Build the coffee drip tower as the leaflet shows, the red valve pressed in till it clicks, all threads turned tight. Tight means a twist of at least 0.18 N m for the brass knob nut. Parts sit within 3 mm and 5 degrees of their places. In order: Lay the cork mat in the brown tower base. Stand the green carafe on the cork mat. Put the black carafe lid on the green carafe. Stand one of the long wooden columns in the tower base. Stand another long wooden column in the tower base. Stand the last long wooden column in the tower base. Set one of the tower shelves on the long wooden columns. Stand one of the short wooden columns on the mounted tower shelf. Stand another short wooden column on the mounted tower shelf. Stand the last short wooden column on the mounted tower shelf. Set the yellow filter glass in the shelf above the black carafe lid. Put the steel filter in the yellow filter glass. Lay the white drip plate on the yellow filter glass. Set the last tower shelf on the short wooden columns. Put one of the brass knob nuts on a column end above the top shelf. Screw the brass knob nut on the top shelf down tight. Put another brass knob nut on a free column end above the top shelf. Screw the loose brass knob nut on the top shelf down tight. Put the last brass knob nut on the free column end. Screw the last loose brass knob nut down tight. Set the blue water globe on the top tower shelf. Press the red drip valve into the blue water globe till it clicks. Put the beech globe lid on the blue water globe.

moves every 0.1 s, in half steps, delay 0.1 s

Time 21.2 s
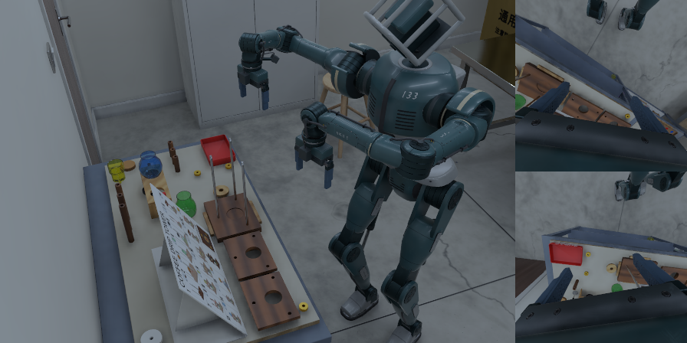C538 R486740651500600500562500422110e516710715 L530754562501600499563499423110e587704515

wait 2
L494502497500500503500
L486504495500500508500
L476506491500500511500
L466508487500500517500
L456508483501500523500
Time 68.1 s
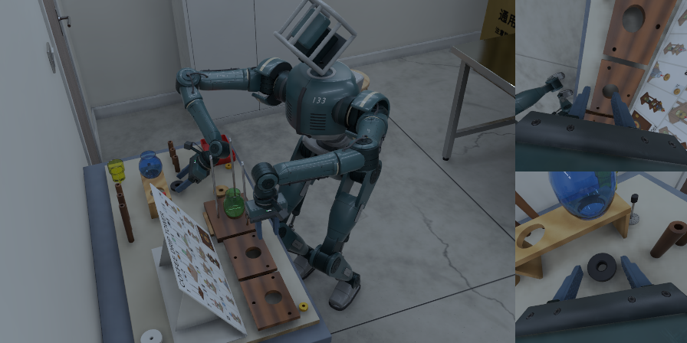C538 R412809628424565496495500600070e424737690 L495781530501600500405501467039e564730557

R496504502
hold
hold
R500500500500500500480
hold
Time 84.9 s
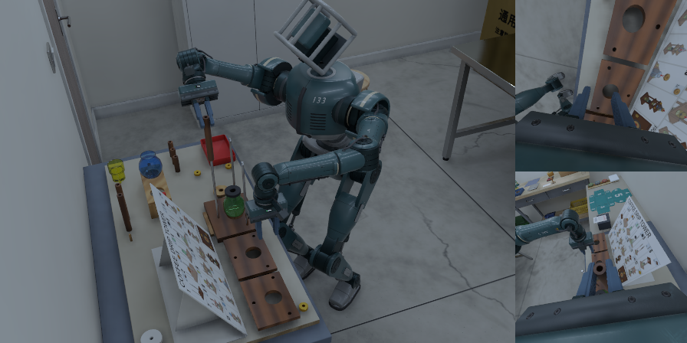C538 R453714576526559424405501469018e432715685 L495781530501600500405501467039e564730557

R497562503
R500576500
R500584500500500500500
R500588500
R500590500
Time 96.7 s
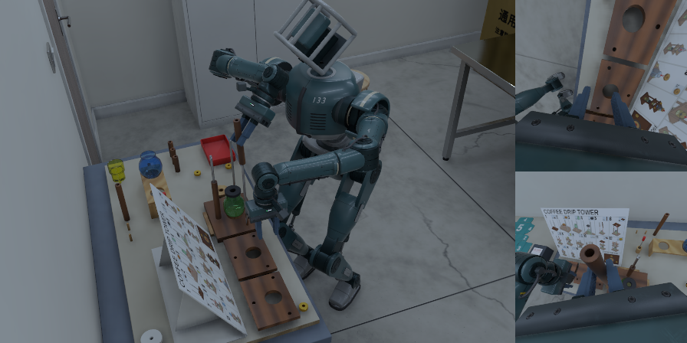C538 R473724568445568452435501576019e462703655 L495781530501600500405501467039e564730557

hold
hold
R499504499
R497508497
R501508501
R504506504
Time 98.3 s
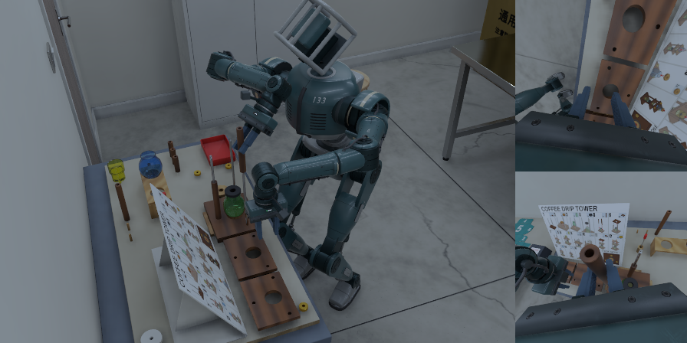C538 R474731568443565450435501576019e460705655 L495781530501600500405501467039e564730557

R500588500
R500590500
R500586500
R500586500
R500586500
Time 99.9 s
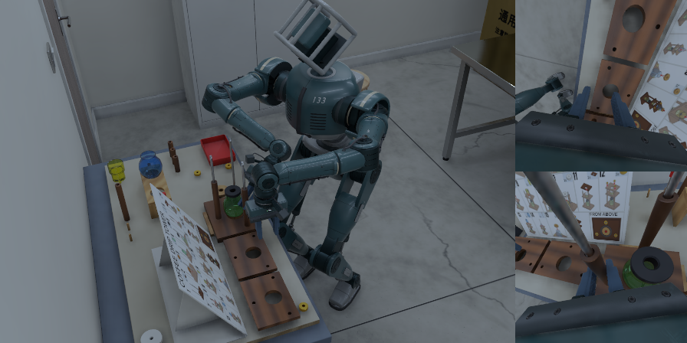C538 R474788569443565450435501576019e454730646 L495780530501600500405501467039e564730557

hold
hold
hold
R506492506
R516480515
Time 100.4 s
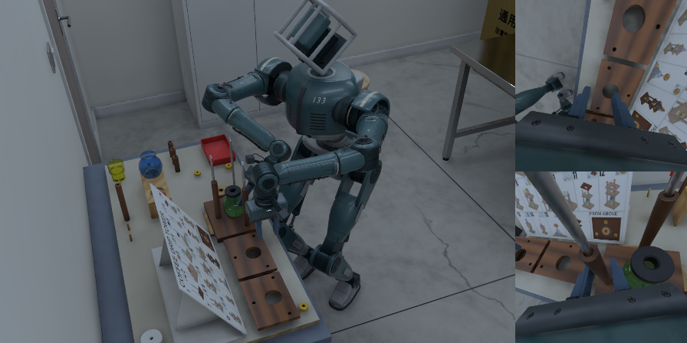C538 R474788569443565450435501576031e454730646 L495781530501600500405501467039e564730557

R525470526
R529464533
R522460543501500501507
R513460559
R503460575
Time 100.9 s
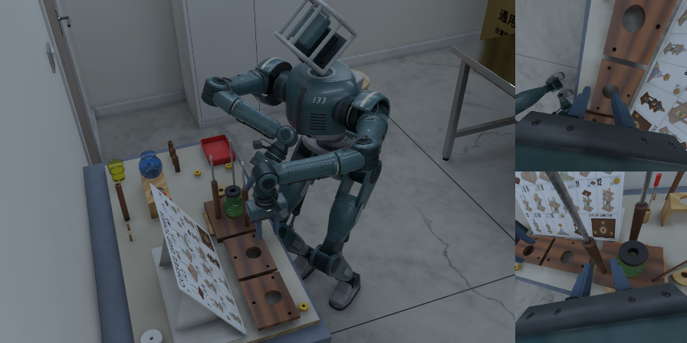C538 R480780576443565450435501576032e454725648 L495781530501600500405501467039e564730557

R494458585
R488456591e465464555
R484458595e472448564
R475460590e474442574
R464458582e465458583
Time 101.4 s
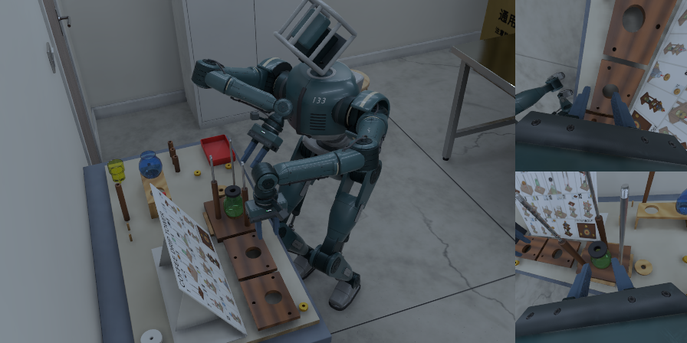C538 R479768600443565450435501576038e445714661 L495781530501600500405501467039e564730557

R454460566e460478586
R443464548
R429464532
R414464515
R405466498
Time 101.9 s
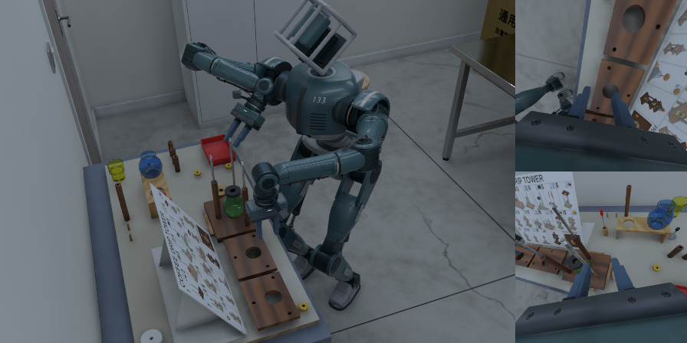C538 R462756616443565450435501576038e435709685 L495781530501600500406501467039e564730557

R403472486
R403476477
R403482474
R402488473
R400498471499500499500
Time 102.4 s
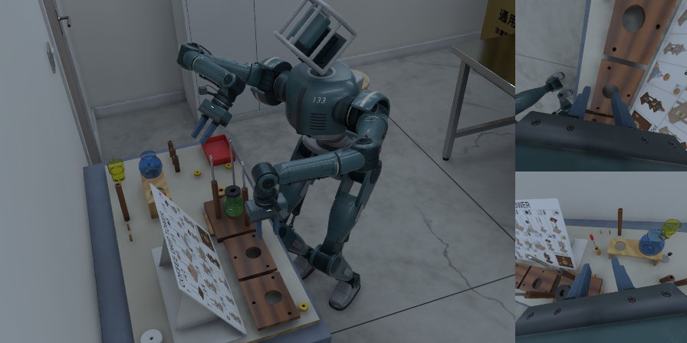C538 R435750611442565450435501576038e428717701 L495781530501600500405501467039e564730557

R402508473
R403518474
R410530475
R415542477
R420556479e493526496
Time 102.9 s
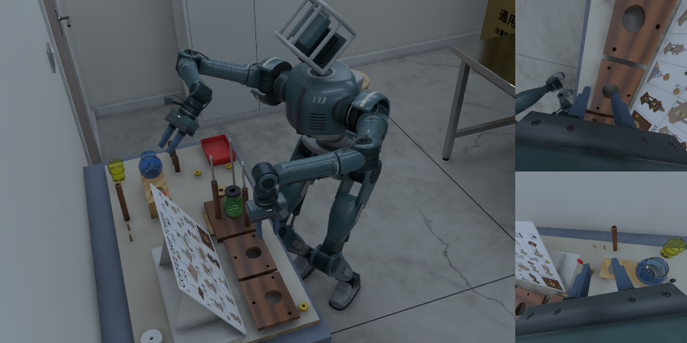C538 R409755604443565450435501576038e425725704 L495781530501600500405501467039e564730557

R426566482e494526494
R429572482
R433574481
R433572478
R434572473
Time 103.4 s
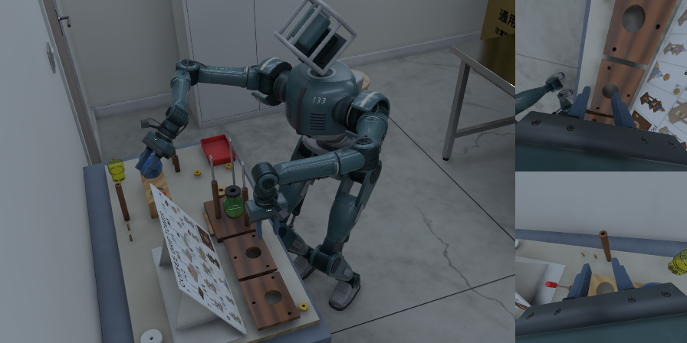C538 R390772599443565450435501576038e423734702 L495781530501600500405501467039e564730557

R446562473
R461546477
R481526482
R494510492
hold
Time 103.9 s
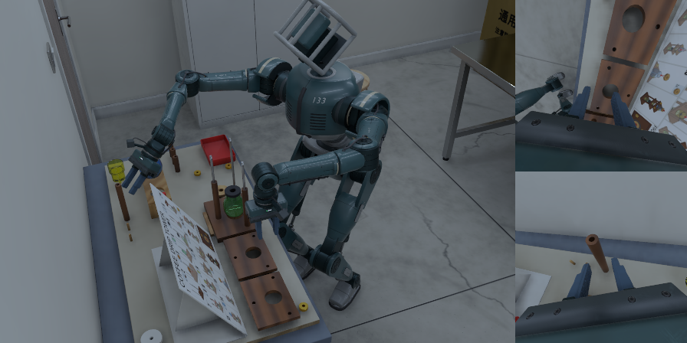C538 R377786593443565450435501576038e423741694 L495781530501600500405501467039e564730557

hold
R491508489e502498486
R481516479e505502474
R475524474
R474526478
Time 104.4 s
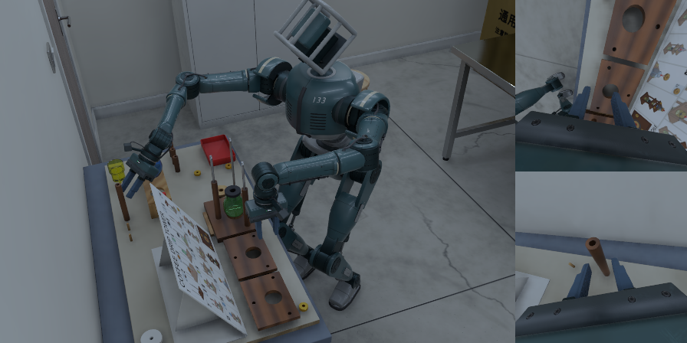C538 R375788591443565450435501576038e423741691 L495780530501600500405501467039e564730557

R481522482499502501500
R487516488
R491508492500500500500
R494504494
R499502499
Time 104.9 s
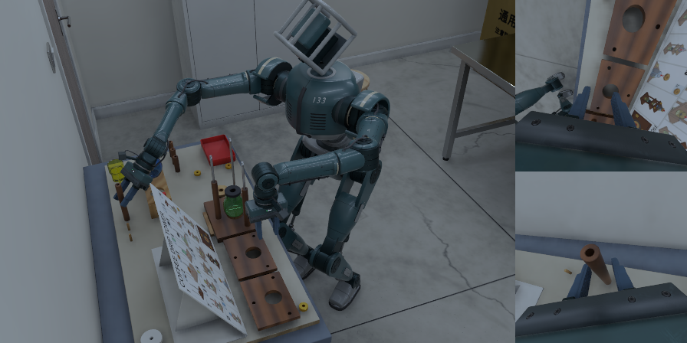C538 R370793587442565450435501576038e425745685 L495781530501600500405501467039e564730557

hold
hold
R500500500500500500472
hold
hold
hold
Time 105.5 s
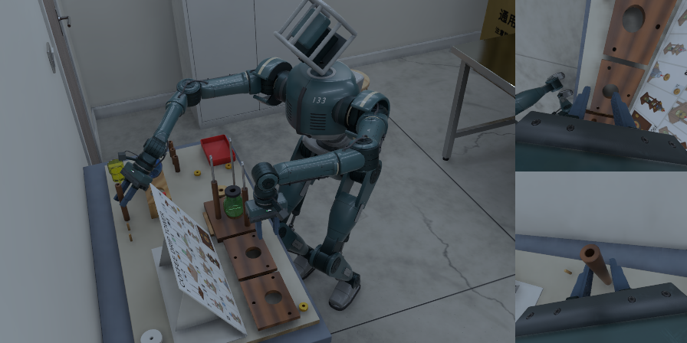C538 R370794587442565450435501576026e425745684 L495781530501600500405501467039e564730557

hold
hold
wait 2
R500480500 L501516496
R500458500 L501530493
R504452501 L501536493501502501500
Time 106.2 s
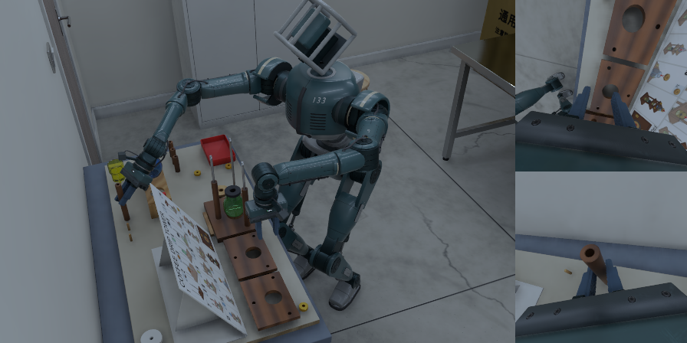C538 R370792587442565450435501576018e425744684 L495782530501600500405501467039e564730557

R514456502 L500532494
R540450505500496500500 L500520497
R561442508500494500500 L500506500
R574438512500494500500e498460531
R581436511500494500500
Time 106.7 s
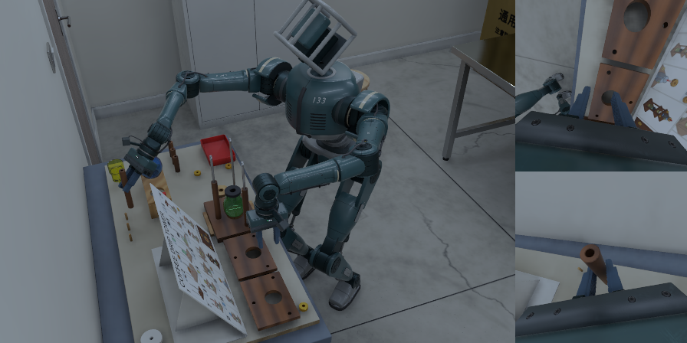C538 R378778588443564449434501575018e424738689 L495788529500600501405500468039e564734556

R585436509501494499500
R587436511501492499500
R585436512500492500500
R587438513500492500500
R588438512501492499500
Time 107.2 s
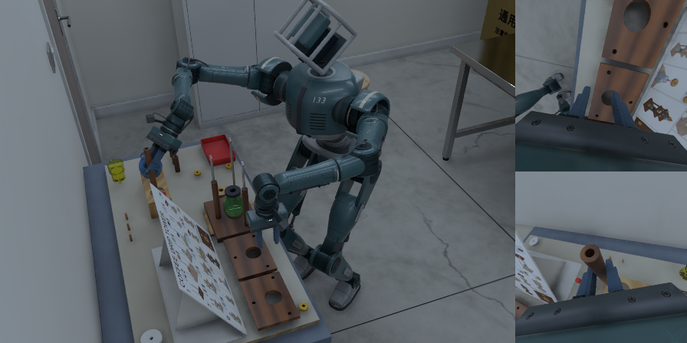C538 R401760591447564445429501570018e425728696 L495788529500600501405500468039e564734556

R588438512501492499500e513460504
R588438512500492500500
R588438512500492500500
R588438512500492500500
R587438513500492500500
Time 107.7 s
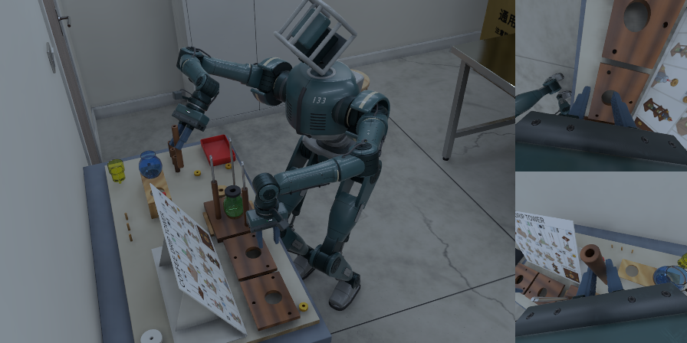C538 R422744594450564441424501565018e428718697 L495788529500600501405500468039e564734556

R585438515500492500500
R585438515501494499500e525454491
R584438516501494499500e528452491
R581442519500494500500e528456491
R565458515500494500500
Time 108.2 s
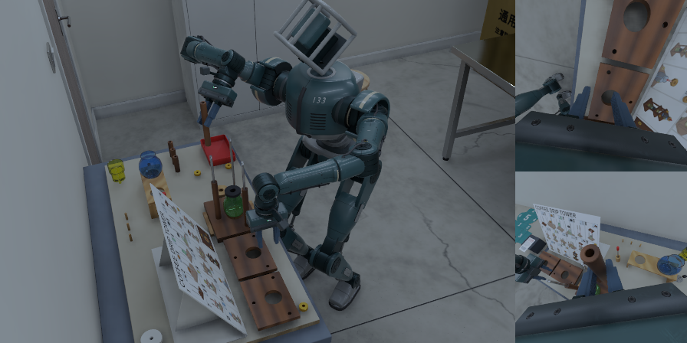C538 R449725599455565438419501559018e434706694 L495788529500600501405500468039e564734556

R548474510
R523488505
hold
hold
hold
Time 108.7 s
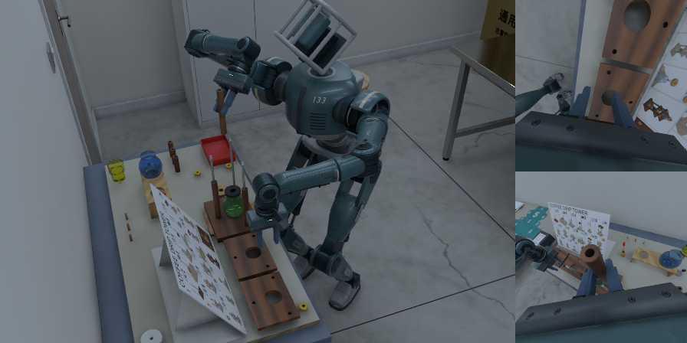C538 R460718601457565437418501557018e438701693 L495788529500600500405500468039e564734556

hold
hold
R511504494503500497500
R524510489506500497500
R521512490506500497500
R511514494504500496500
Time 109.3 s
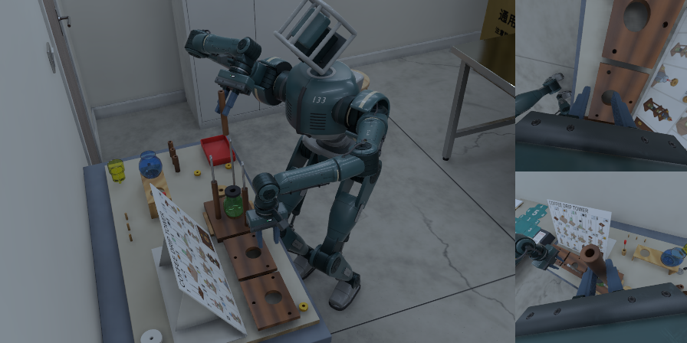C538 R461719600458566438418502557018e439700691 L495788529500600500405500468039e564734556

R504512498
R503510500
R501510499
R500510500
R499510501
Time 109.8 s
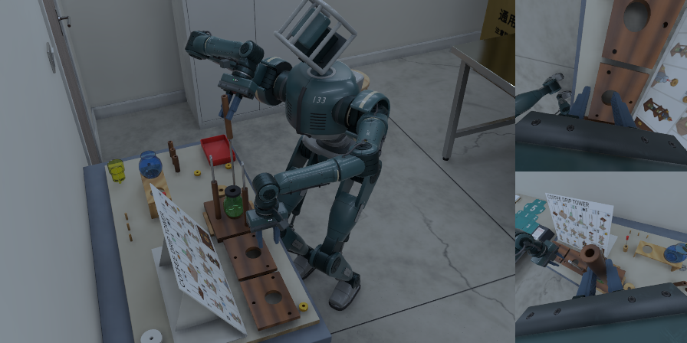C538 R463722599459568439418502557018e439701689 L495788529500600500405500468039e564733556

R500508500
R500506500
hold
hold
hold
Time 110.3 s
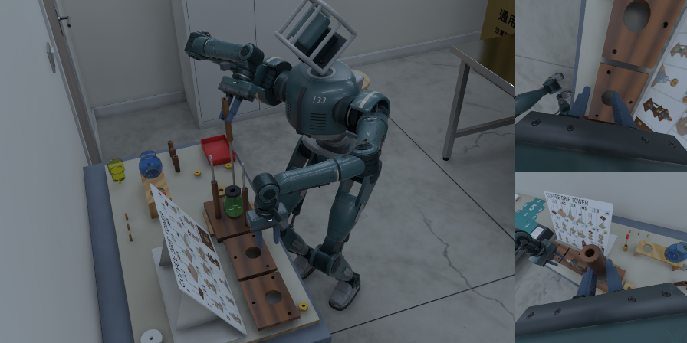C538 R463724599459568439418502557018e439702689 L495788529500600500405500468039e564734556

R500504497
R498508496
R501508501
R504506504
R504506504497500503500
R504506504497500503500
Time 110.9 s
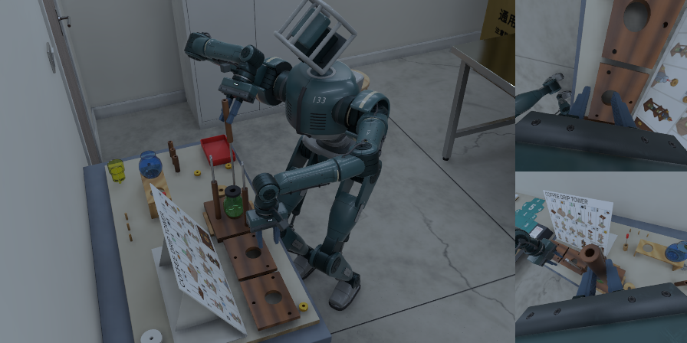C538 R464726599459568439418501557018e438702689 L495788529500600501405500468039e564734556

hold
hold
hold
R501522501497500500500
R501544501496500502500
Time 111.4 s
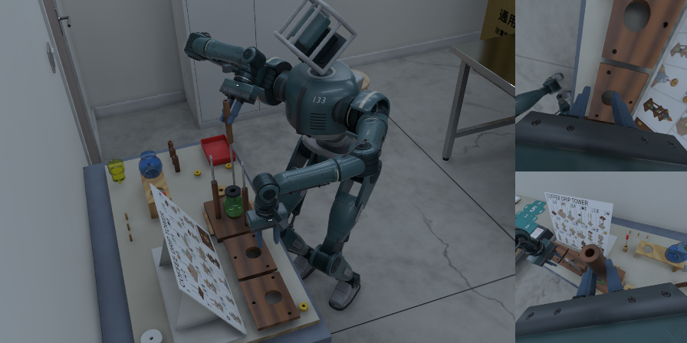C538 R464727600458566438418501557018e438702689 L495788529500600501405500468039e564734556

R501566501e489518500
R500580500
R500586500
R500586500
R500588500
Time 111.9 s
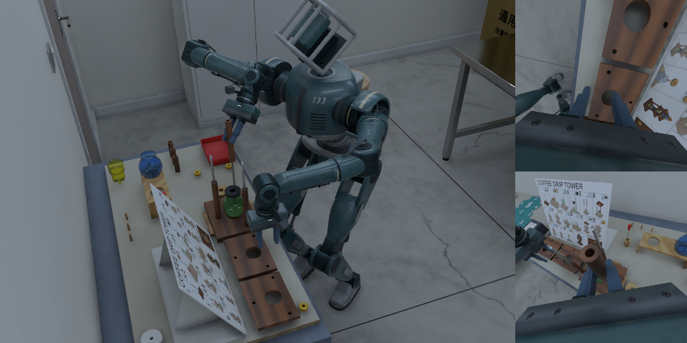C538 R464747600457565437418501557018e435708688 L495788529500600500405500468039e564734556

R500586500e488532480
R500588500e491532478
R501586499e491540475
R500588500e491544475
R500586500e494542475
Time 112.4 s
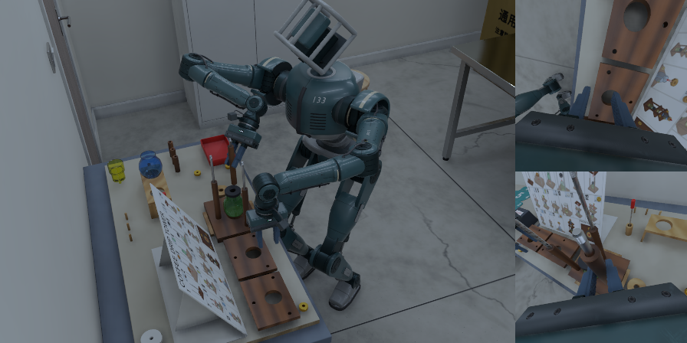C538 R464772600457565437418501557018e431718682 L495788529500600500405500468039e564734556

R500572500e495538479
R500556500e495534485
R500536500e498520490
R500518500
R500508500
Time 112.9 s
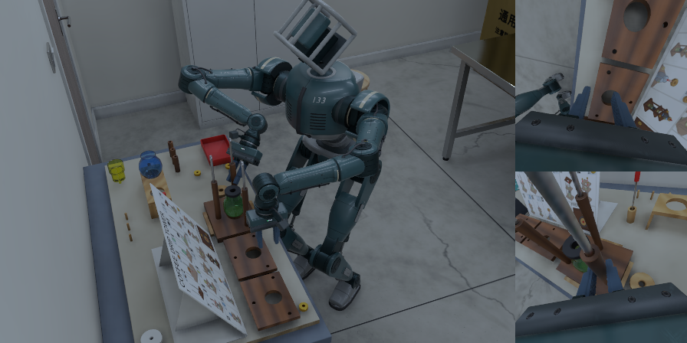C538 R465787600457565437418501557018e430728677 L495788529500600500405500468039e564734556

hold
hold
R500502500500500500513
hold
hold
hold
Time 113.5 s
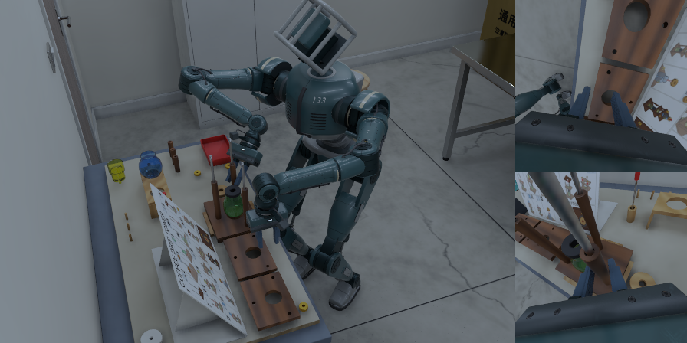C538 R465788600457565437418501557030e430728676 L495788529500600500405500468039e564734556

R501498501 L500502503
R509488511 L496514513
R516474524 L491528524
R521464531 L485542539499500501500
R523458531 L486550547
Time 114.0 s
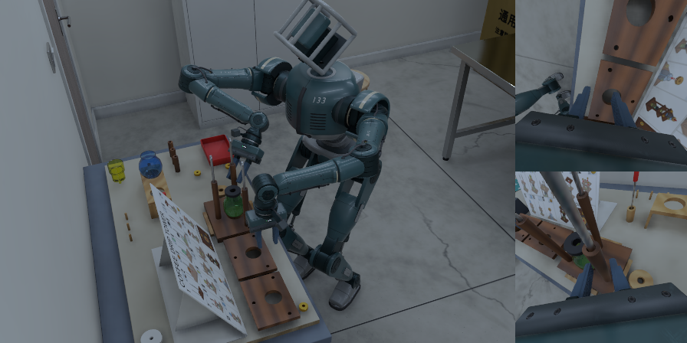C538 R466786602457565437418501557031e430727677 L494790531500600501405500468039e564735556

R525448523503502497500e513460507 L490542534
R523440516506504497500 L493530519
R513440515506504497500 L499514507
R498446517504504496500
R470456526504504496500
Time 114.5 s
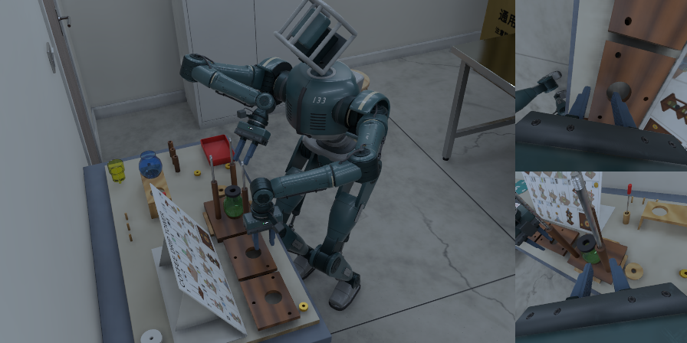C538 R472772609457567439419501558031e433717680 L491801539500600500405500468039e564738555

R443468534506504497500
R423482540507506496500e473514598
R413490545507506496500e477524605
R406498546507506496500e482534607 L500500500
R405502545506506494500e491540596
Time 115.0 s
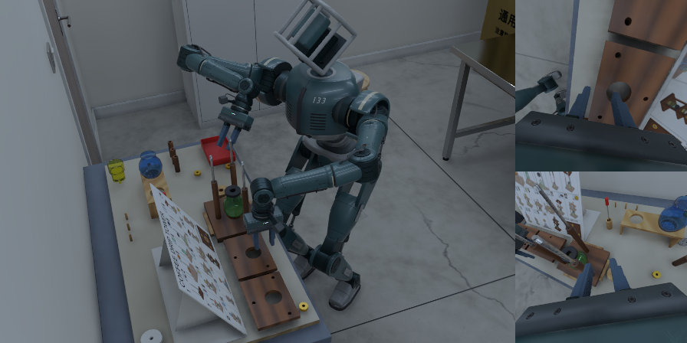C538 R456763619457572445422501563031e427719702 L491801539500600500405500468039e564738555

R405504542506506494500e497540591
R405504542507506496500
R406506541506504497500
R406508538
R410512531500502500500
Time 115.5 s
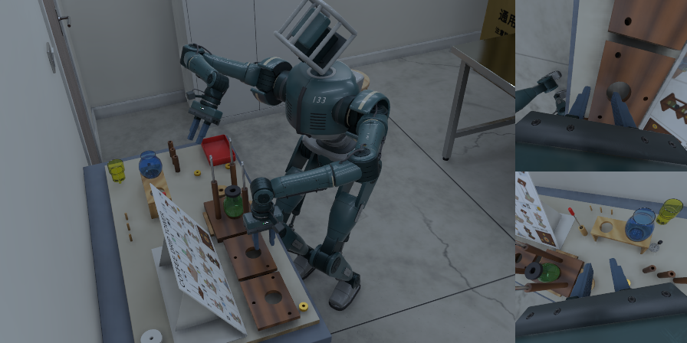C538 R430764630458577452425501566031e426730727 L491801539500600500405500468039e564738555

R419516522
R442518509
R467518499
R487510496
hold
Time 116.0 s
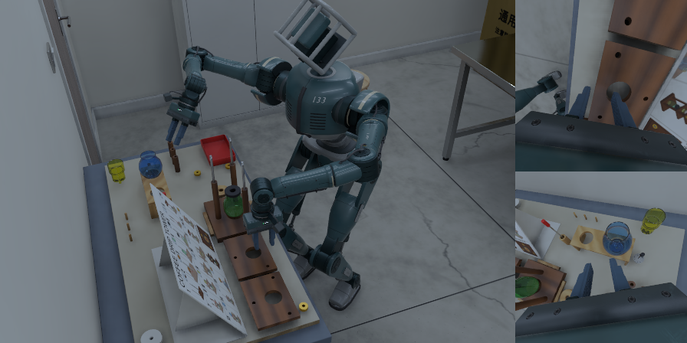C538 R411768635458577452426501567031e428736735 L491801539500600500405500468039e564738555

hold
R500500500
hold
L500510500
L499524499
L499534499501500499500
L500532500
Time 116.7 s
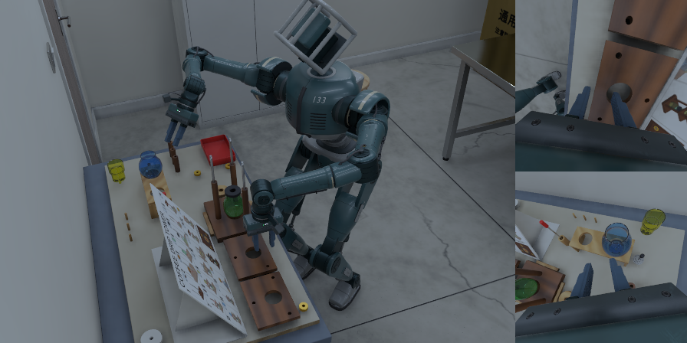C538 R411768635458577452426501567031e428736735 L491803539500600500405500468039e564739555

L500522500
L500514500
L500508500
hold
hold
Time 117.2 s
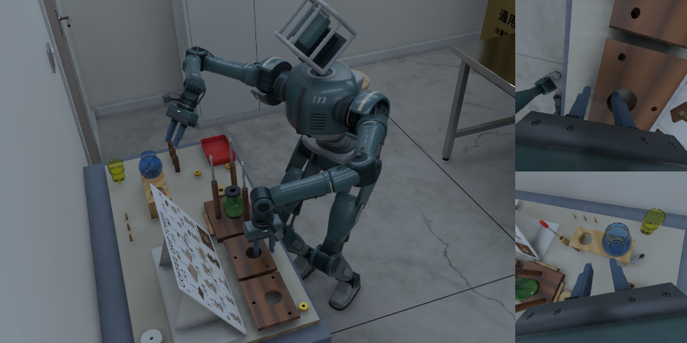C538 R411768635458577452426501567031e428736735 L491809539500600501405500468039e563742555

L500500500500500500473
hold
hold
hold
hold
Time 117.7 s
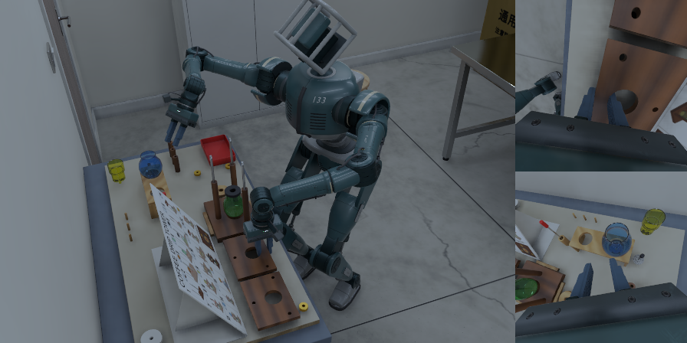C538 R411768635458577452426501567031e428736735 L491809539500600500405501468023e563742555

hold
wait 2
L500486500
L500472500
L500466500
L500468500
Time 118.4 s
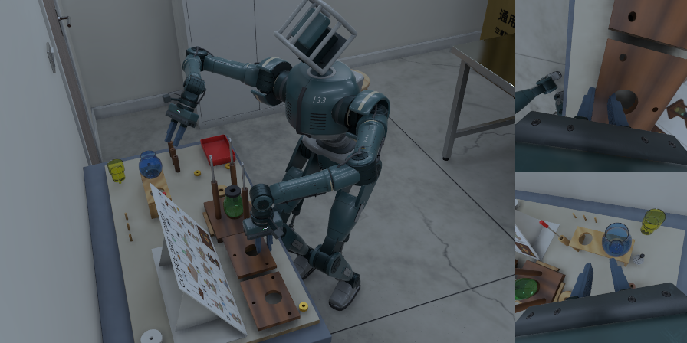C538 R411768635458577452426501567031e428736735 L491805539501600500405501468023e563741555

L500480500
L500492500
hold
hold
R502512510501506499507 L501478501
R503524520503512497500 L501454501
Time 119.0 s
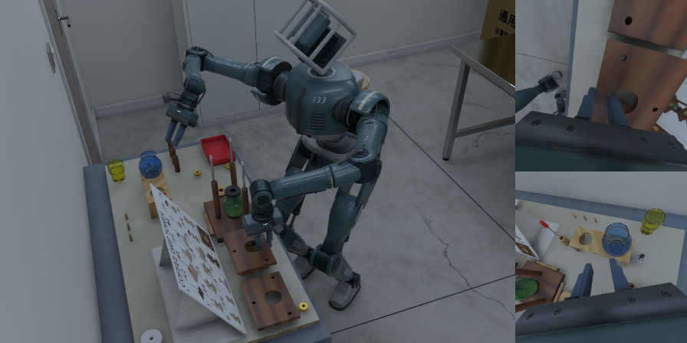C538 R411768635458577452426501567031e428736735 L491802539501600501405501468023e563739555

R505534532506520494500 L503426503
R505544541507528493500 L506406506
R505548541507532493500 L509396505
R504546542507532490500e502504504 L509394505
R504544542507532490500e503500506 L507396507e500450514
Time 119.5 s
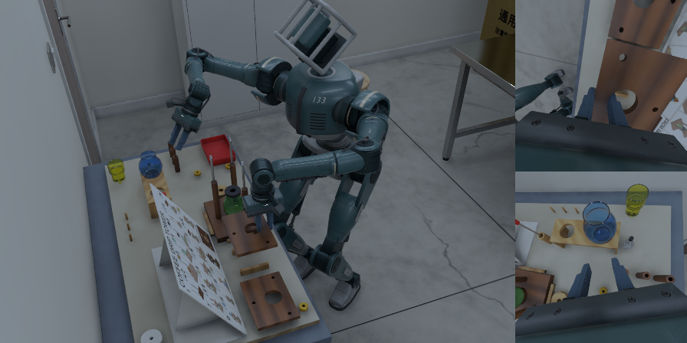C538 R412778644453581465442501581038e428739737 L492781540500600500405500468023e565730556

R507544542505530491500 L507396510e498448517
R507542542505528491500 L506396514
R505540538504526493500 L502400518
R501532525503516494500 L496406527
R497524511501508496500 L491418536
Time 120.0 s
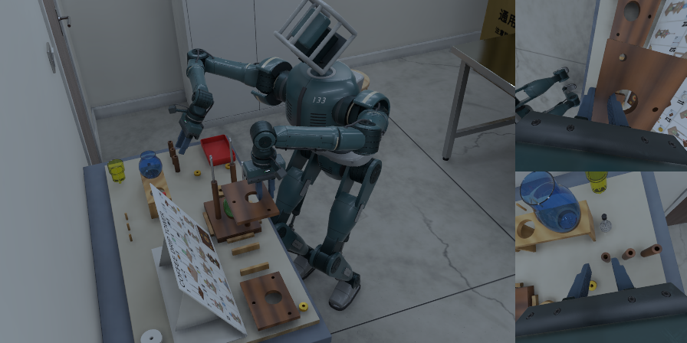C538 R414790655453586482466501594038e429740739 L494753543500600501405500468023e564717561

R497512503 L484436546e482456530
L476454557e484460532
L469474570e479474525
L462492580e474484522
R500500500 L457500589
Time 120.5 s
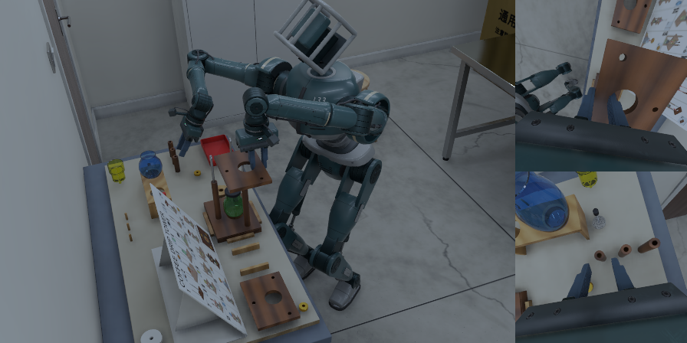C538 R413793656454587485470501595038e429741739 L489737557500600500405500468023e558707569

L456502593
L457508594
L461514590
L471518569
L481518543
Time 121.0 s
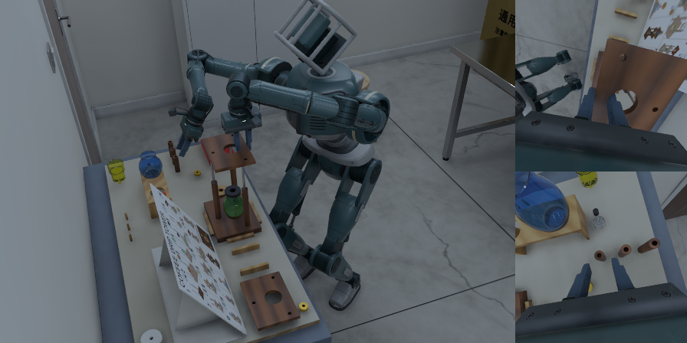C538 R413793656454587485470501595038e429741739 L477739582500600500405500468023e549704576

L492512517
hold
L500498500500500503500
hold
hold
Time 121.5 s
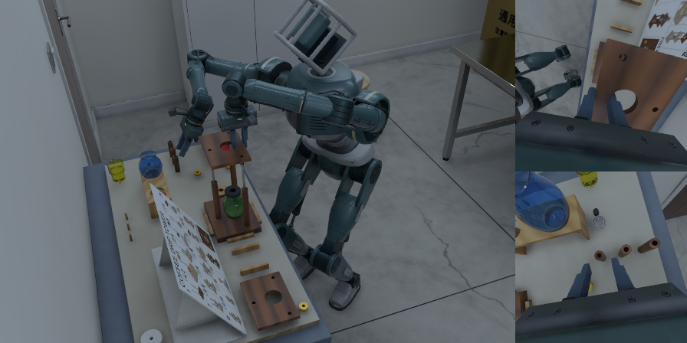C538 R413793656454587485470501595038e429741739 L475742587500600500405500468023e547705577

L501506499
L501512499
L501512499
L501510501
L501510501
